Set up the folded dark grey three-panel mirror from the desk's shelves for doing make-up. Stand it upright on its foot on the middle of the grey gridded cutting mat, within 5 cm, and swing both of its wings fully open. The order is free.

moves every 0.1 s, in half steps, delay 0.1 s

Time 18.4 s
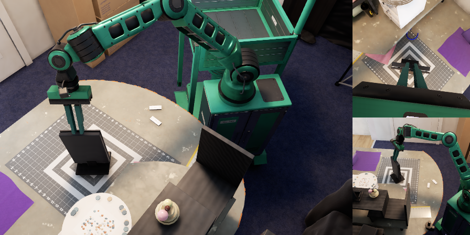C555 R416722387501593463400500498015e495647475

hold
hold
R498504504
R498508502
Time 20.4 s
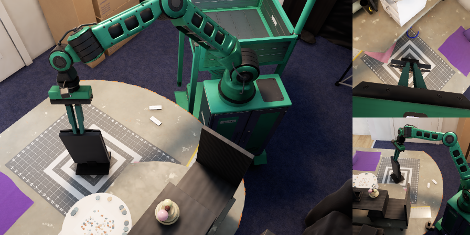C555 R416724390501593464400500497012e494647477

R501500524
R501500522
hold
R499500506
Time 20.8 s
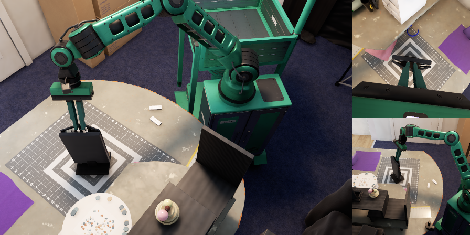C555 R416725394501593463400500497012e495646480

hold
hold
R501506506500500500507
R499514512500500500525
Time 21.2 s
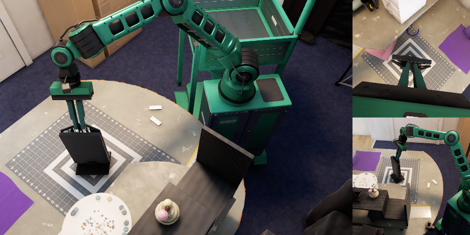C555 R416725394501593464400500497012e495646480

R500520516
R500520518500500500540
R499516522500500500540
R499514524500500500540
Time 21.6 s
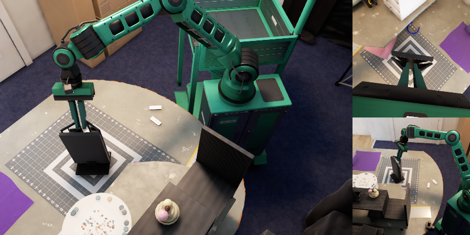C555 R416729397501593464400500497012e494647483

R501506524500500500540
R499502526500502500540
R500500520500500498540
R500498516500500498540
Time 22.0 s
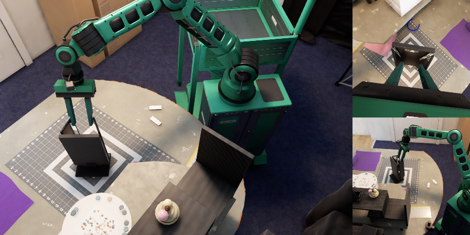C555 R416730402501593464400500498052e494647487

R499498512500500500540
R499498508500500500540
R500498502500500500540
R500498504500500500535
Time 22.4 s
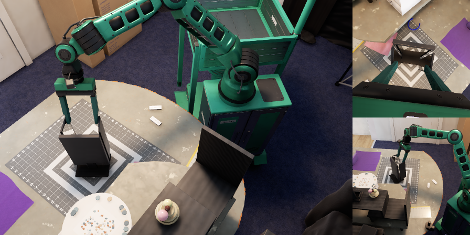C555 R416730404501593464400500498116e494647488

hold
hold
hold
R500500502500500500489
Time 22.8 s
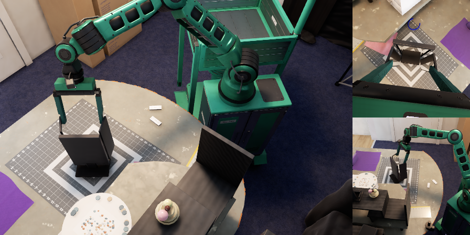C555 R416730404501593464400500498127e495647488

hold
hold
hold
R498498502
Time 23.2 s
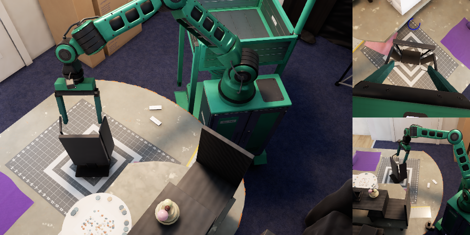C555 R416730404501593464400500498116e495647488

hold
R501486506
R500464516
R499440526
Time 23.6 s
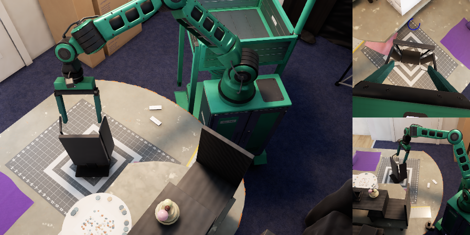C555 R416728404501593464400500498116e495647488

R500424532
R500414534
R500416532
R500426530
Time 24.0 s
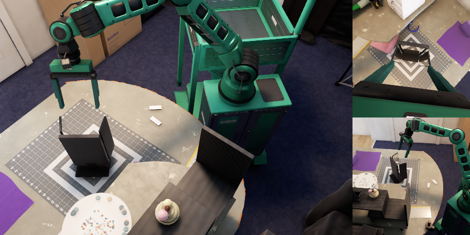C555 R415712411501593464400500498116e500641487

R499438526
R498460518
R501482510
R500496504
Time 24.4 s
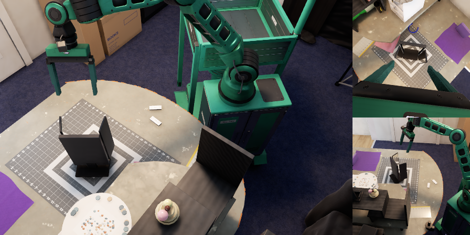C555 R415701415501593464400500498116e503638484

hold
hold
hold
R501524492
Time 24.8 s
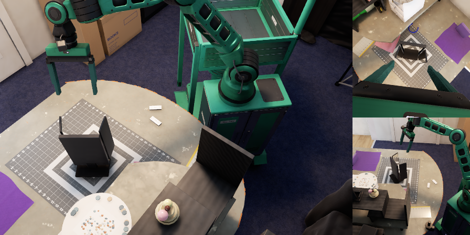C555 R415701415501593464400500498116e504638484

R499552478
R500576466
R501584462
R501586462e471528489
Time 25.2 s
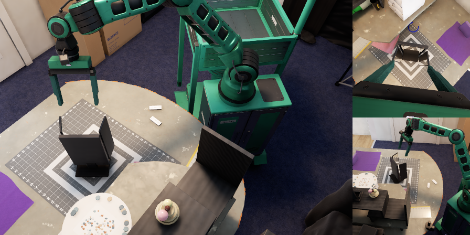C555 R415713409501593464400500498116e500641485

R500576466
R501558474
R500542482498500500506
R501522490
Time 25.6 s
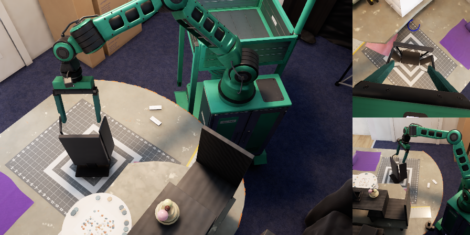C555 R416728402501593464400500498116e495646486

R500508498
hold
hold
hold
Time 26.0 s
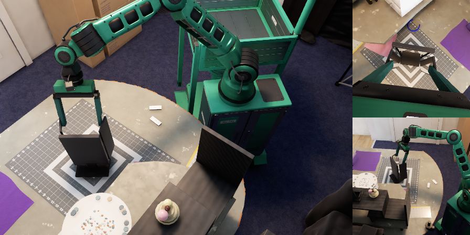C555 R416730401501593464400500497122e494647487

R498498504500500500505
hold
hold
hold
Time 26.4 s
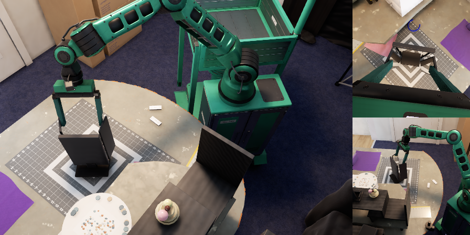C555 R416730401502593464400501497127e494647486

R500498502500502502490
hold
hold
hold
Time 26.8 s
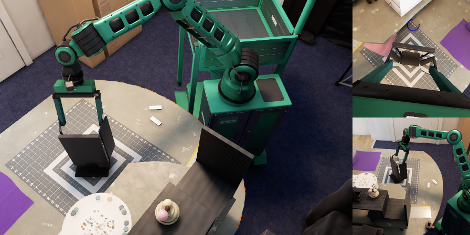C555 R416730401501593464400500498127e494647487

hold
hold
R499486508
R500464516
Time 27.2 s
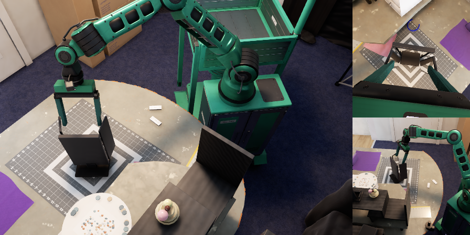C555 R416730401500593464400500498117e494647487

R499440524
R500424532
R498414536
R498414536
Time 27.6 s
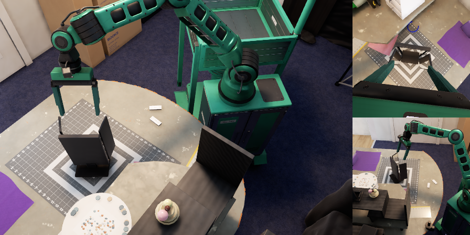C555 R415717406500593464400499498117e498643487

R500424530
R501438524
R500458516
R499482510
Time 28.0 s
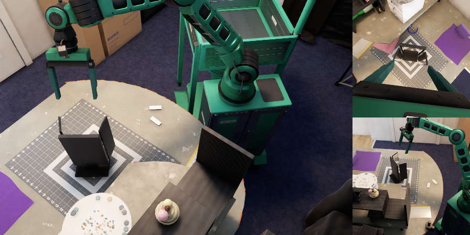C555 R415702412500593464400499498117e503639484

hold
hold
hold
hold
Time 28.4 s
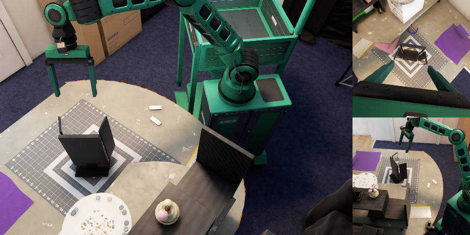C555 R415701413500593464400500498117e503638483

hold
hold
hold
hold
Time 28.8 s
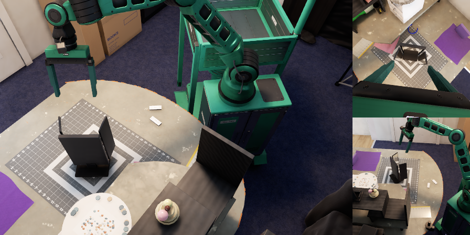C555 R415701412500593464400500498117e503638483

done
